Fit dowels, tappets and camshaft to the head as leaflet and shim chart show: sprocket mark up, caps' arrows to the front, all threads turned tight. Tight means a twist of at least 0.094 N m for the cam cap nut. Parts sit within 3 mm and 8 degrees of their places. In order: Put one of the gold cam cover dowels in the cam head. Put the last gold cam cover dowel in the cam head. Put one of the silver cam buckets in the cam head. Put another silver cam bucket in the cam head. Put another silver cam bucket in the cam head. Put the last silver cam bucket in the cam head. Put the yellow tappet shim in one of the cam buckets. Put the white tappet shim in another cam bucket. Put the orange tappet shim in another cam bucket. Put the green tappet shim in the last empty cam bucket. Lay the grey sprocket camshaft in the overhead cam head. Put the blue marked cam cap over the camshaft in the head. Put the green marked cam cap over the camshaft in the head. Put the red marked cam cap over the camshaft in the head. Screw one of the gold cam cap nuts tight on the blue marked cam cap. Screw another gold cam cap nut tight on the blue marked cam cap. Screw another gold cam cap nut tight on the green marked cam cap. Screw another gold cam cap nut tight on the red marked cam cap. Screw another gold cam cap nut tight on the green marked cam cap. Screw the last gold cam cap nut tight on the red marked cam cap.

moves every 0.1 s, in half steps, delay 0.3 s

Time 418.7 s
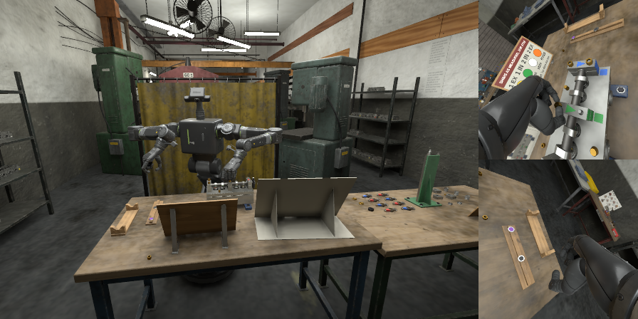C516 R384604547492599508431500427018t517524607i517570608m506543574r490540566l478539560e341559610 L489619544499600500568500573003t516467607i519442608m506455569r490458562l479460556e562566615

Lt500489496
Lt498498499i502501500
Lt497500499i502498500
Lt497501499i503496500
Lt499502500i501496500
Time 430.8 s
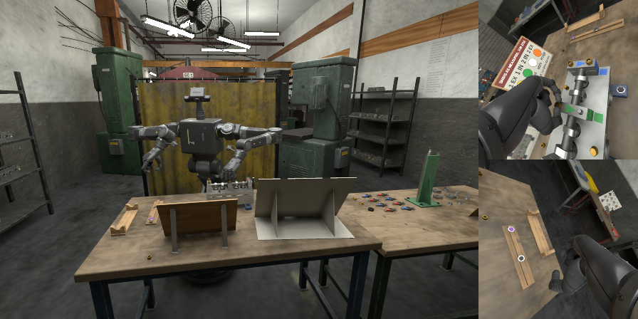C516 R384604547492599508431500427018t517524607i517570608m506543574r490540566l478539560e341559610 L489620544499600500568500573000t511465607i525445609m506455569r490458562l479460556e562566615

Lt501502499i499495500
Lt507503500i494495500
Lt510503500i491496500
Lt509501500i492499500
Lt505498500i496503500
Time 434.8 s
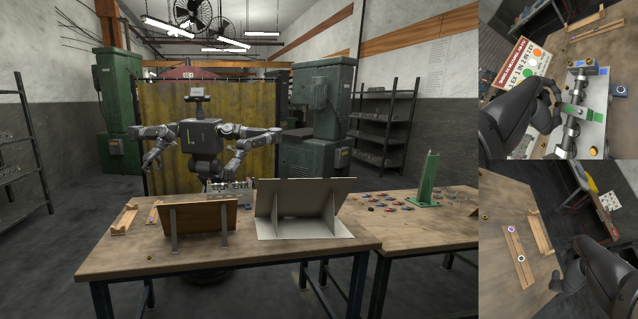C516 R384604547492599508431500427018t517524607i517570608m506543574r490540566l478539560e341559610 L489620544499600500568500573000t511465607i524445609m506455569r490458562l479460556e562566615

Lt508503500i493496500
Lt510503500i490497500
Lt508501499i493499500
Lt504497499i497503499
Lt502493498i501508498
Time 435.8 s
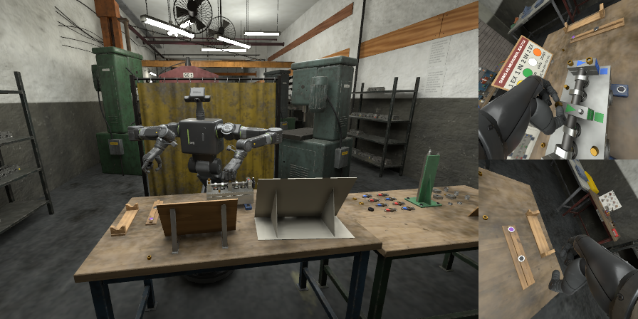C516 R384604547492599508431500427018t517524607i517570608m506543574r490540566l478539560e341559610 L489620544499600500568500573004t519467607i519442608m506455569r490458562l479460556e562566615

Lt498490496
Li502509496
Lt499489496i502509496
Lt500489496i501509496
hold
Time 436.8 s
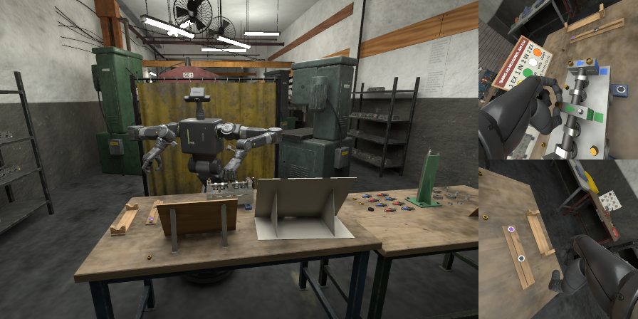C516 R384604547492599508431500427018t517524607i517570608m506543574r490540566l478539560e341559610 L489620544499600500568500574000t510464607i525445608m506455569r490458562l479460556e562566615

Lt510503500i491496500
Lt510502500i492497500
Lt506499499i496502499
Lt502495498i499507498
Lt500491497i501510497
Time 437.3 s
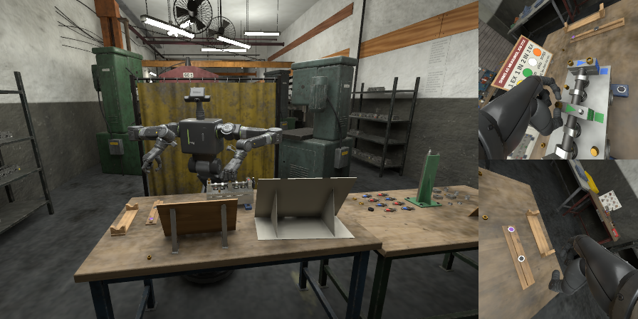C516 R384605547492599508431500427018t517524607i517570608m506543574r490540566l478539560e341559610 L489620544500600500568500574006t513468607i523439608m506455569r490458562l479460556e562566615

Lt498491497i501509497
hold
Li502509496
Lt498491496
Lt498490496i503509496
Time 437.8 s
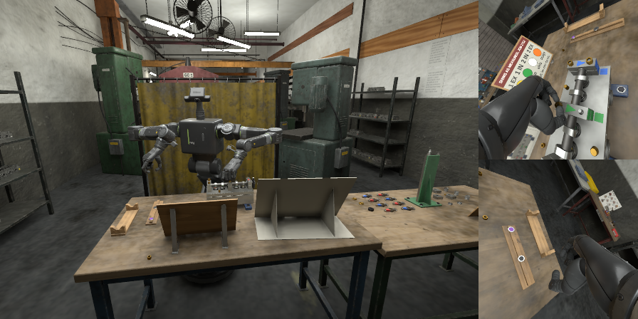C516 R384604547492599508431500427018t517524607i517570608m506543574r490540566l478539560e341559610 L489620544499600500568500573004t518467607i518442608m506455569r490458562l479460556e562566615

Lt498490496
Lt499489496i502509496
Lt500489496
Lt500489496i499509496
Lt498498499i502501499
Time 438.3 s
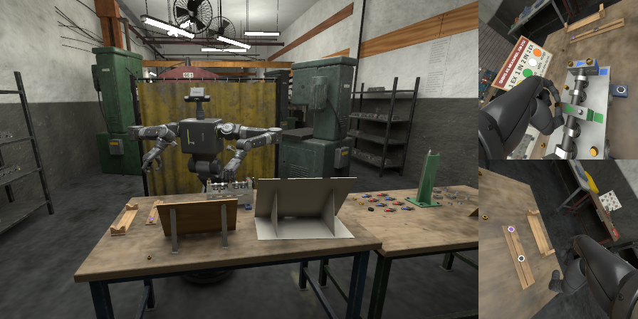C516 R384604547492599508431500427018t517524607i517570608m506543574r490540566l478539560e341559610 L489620544499600500568500573002t514466607i522444608m506455569r490458562l479460556e562566615

Lt496500499i503499499
Lt496501499i504497499
Lt499502499i502496500
Lt504502500i497496501
Lt509503500i492496500
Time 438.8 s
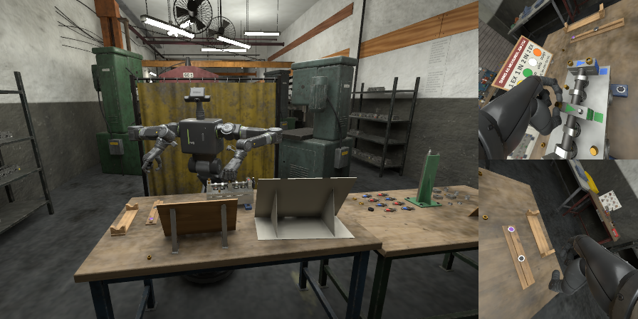C516 R384604547492599508431500427018t517524607i517570608m506543574r490540566l478539560e341559610 L489620544499600500568500574000t508465607i527444608m506455569r490458562l479460556e562566615

L498498503t510502500i490497500
Li494500500
Lt504497499i498505499
Lt501493498i501509498
Lt501490497i502510497
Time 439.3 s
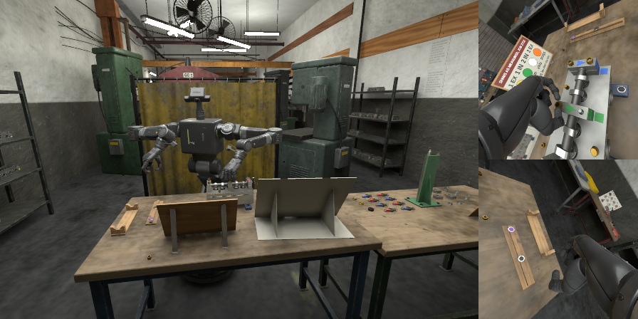C516 R384604547492599508431500427018t517524607i517570608m506543574r490540566l478539560e341559610 L489620544499600500568500574007t517469606i519438608m506455569r490458562l479460556e562566615

Lt499491497
Lt498491497i501508496
hold
Lt498491496i502509495
Lt498490496
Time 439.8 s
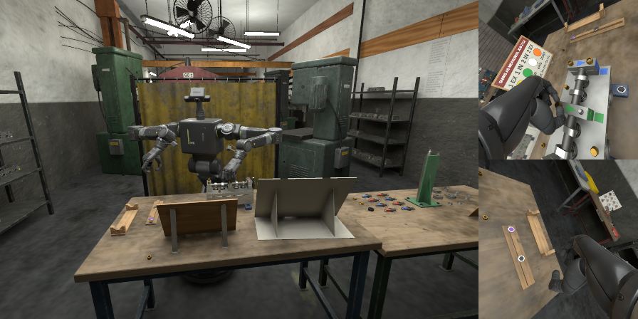C516 R384604547492599508431500427018t517524607i517570608m506543574r490540566l478539560e341559610 L489620544499600500568500574004t519467607i519442609m506455569r490458562l479460556e562566615

Lt498489496i503509496
Lt499489496i502509496
Lt500489496i501509496
hold
Lt497499499i502500499
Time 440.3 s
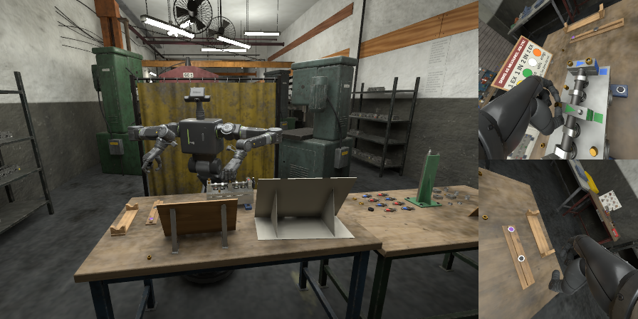C516 R384604547492599508431500427018t517524607i517570608m506543574r490540566l478539560e341559610 L489620544499600500568500573001t513466607i522443609m506455569r490458562l479460556e562566615

Lt496501499i503497500
Lt497502499
Lt502502499i500496500
Lt507503500i495495500
Lt510503500i491496500
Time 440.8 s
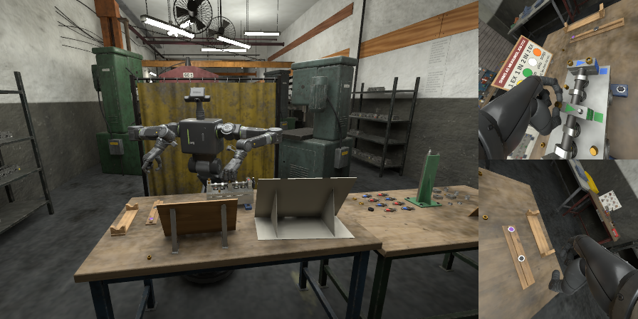C516 R384604547492599508431500427018t517524607i517570608m506543574r490540566l478539560e341559610 L489620544499600500568500574001t508465606i527443608m506455569r490458562l479460556e562566615

Lt509501500i492498500
Lt505498499i496503499
Lt502494498i500508498
Lt500491497i501510497
Lt498491497i501509497
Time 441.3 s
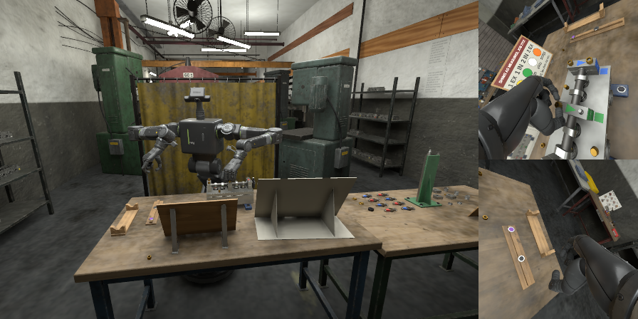C516 R384604547492599508431500427018t517524607i517570608m506543574r490540566l478539560e341559610 L489620544499600500568500573007t518469606i519438608m506455569r490458562l479460556e562566615

Lt498491497
hold
Lt498491496i502509495
Lt498490496i503509496
Lt497490496
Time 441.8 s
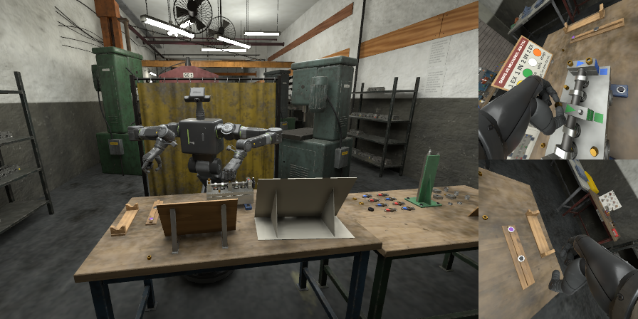C516 R384604547492599508431500427018t517524607i517570608m506543574r490540566l478539560e341559610 L489620544499600500568500573004t518467607i518442609m506455569r490458562l479460556e562566615

Lt498489496i502509496
Lt499489496i501509496
hold
Lt498498500i503501500
Lt496501500i503498500
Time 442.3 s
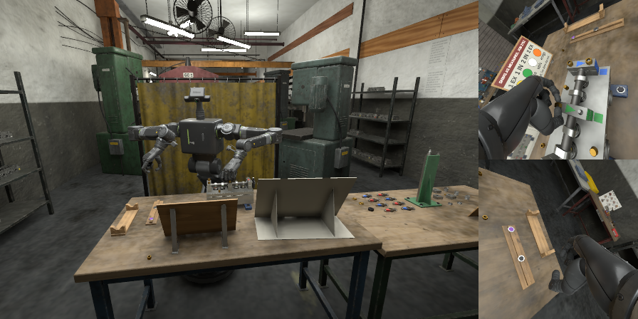C516 R384604547492599508431500427018t517524607i517570608m506543574r490540566l478539560e341559610 L489620544499600500568500573001t512466607i523444608m506455569r490458562l479460556e562566615

Lt496501499i503497500
Lt500502499i501496500
Lt505502499i496495499
Lt510503500i492496500
Lt510502500i491497500
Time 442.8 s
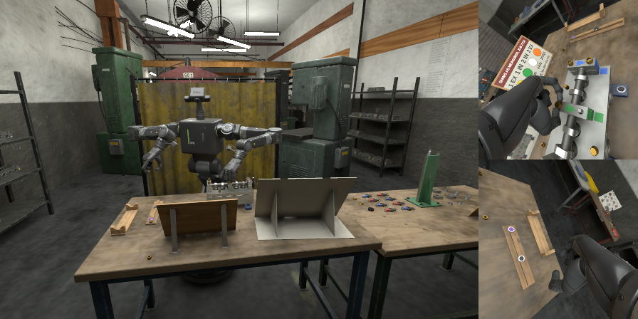C516 R384605547492599508431500427018t517524607i517570608m506543574r490540566l478539560e341559610 L489620544499600500568500574002t507466607i528443608m506455569r490458562l479460556e562566615

Lt507500500i495501500
Lt503496499i499506499
Lt501492497i501510497
Lt500490497i501510497
Lt498491497
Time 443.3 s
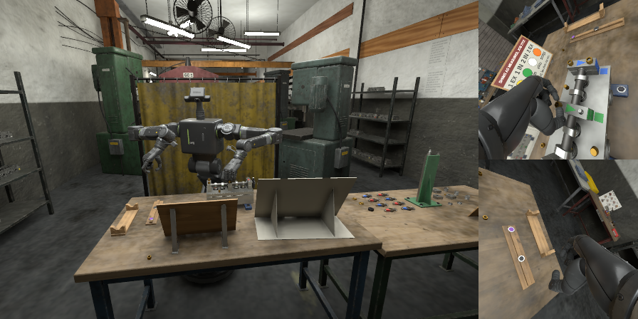C516 R384604547492599508431500427018t517524607i517570608m506543574r490540566l478539560e341559610 L489620544499600500568500573006t519469606i518439608m506455569r490458562l479460556e562566615

hold
Lt497491496i502508496
Lt497490495i503509495
hold
Lt498489496
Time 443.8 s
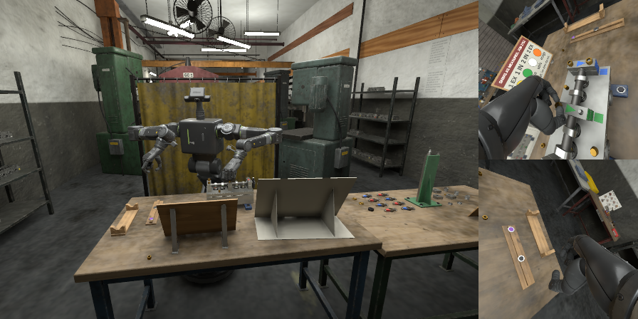C516 R384604547492599508431500427018t517524607i517570608m506543574r490540566l478539560e341559610 L489620544499600500568500573003t518467607i518442609m506455569r490458562l479460556e562566615

Lt499489496i501509496
hold
Li499509496
Lt497500499i502499500
Lt496501499i504497500
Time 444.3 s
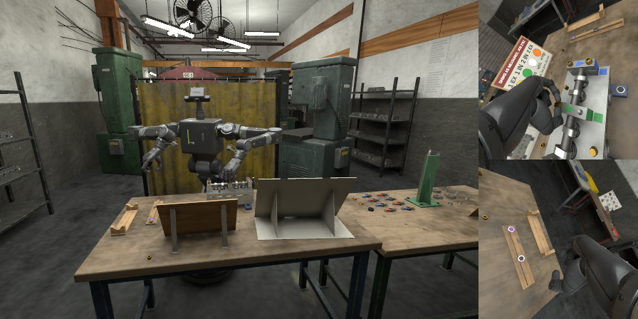C516 R384604547492599508431500427018t517524607i517570608m506543574r490540566l478539560e341559610 L489620545499600500568500573000t512465607i524444608m506455569r490458562l479460556e562566615

Lt497502499i502496500
Lt502502500i498495500
Lt507503500i493496500
Lt510502500i491497500
Lt508501500i493499500
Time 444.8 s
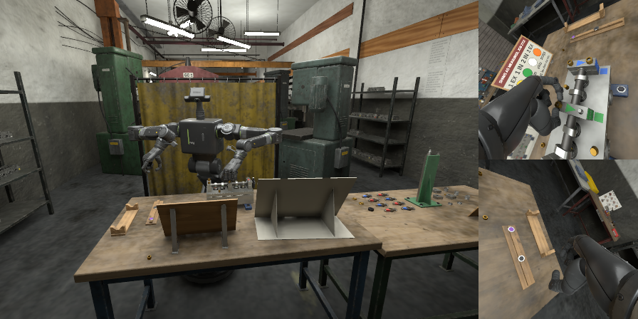C516 R384605547492599508431500427018t517524607i517570608m506543574r490540566l478539560e341559610 L489620544499600500568500574002t508466606i528443608m506455569r490458562l479460556e562566615

Lt505497499i497503499
Lt502493498i500508498
Lt501490497i502511497
Lt499491497
hold
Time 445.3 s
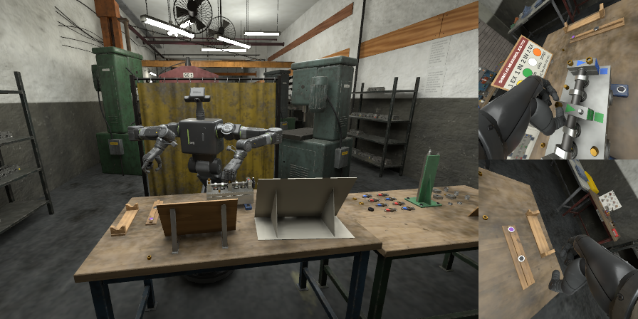C516 R384604547492599508431500427018t517524607i517570608m506543574r490540566l478539560e341559610 L489620544499600500568500573006t518469606i518439608m506455569r490458562l479460556e562566615

Lt498491496i502508496
Lt498491496i502509495
Lt497490496i502509495
hold
Lt499489496i501509496
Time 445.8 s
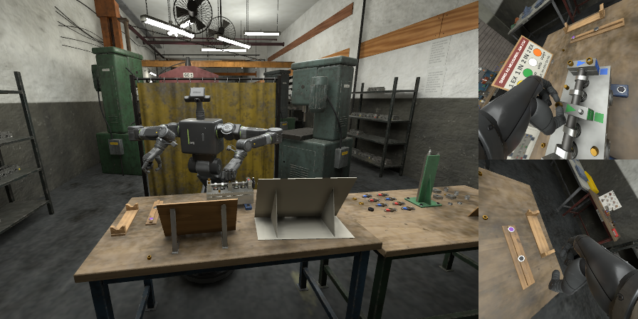C516 R384604547492599508431500427018t517524607i517570608m506543574r490540566l478539560e341559610 L489620544499600500568500574003t517467607i520442609m506455569r490458562l479460556e562566615

Lt500489496i500509496
hold
Lt498499500i502501500
Lt497501499i504498499
Li504497499
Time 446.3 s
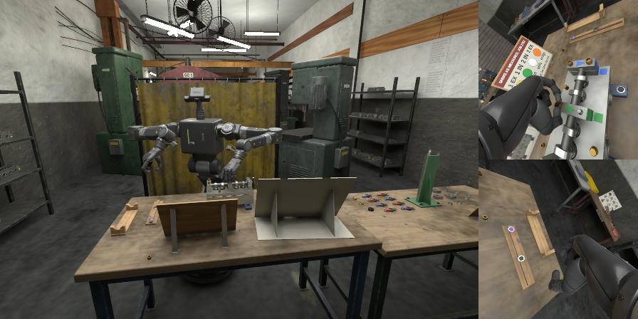C516 R384604547492599508431500427018t517524607i517570608m506543574r490540566l478539560e341559610 L489620544499600500568500573000t511465607i524445608m506455569r490458562l479460556e562566615

Lt501502499i501496500
Lt505502500i495495501
Lt509503500i491496500
Lt509502500i491498500
Lt506499499i495502499
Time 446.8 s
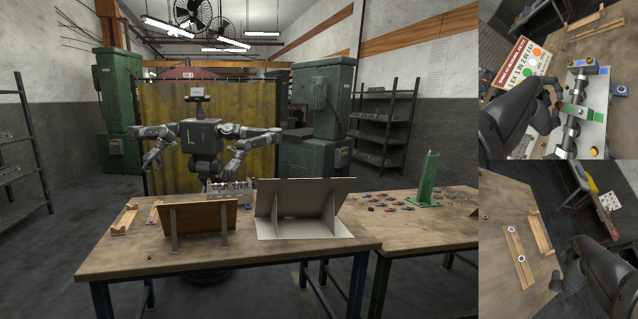C516 R384605547492599508431500427018t517524607i517570608m506543574r490540566l478539560e341559610 L489620544499600500568500573003t509467606i527441608m506455569r490458562l479460556e562566615

Lt503495498i500507498
Lt501491497i502510497
Lt499491497i502509497
hold
Lt498491497
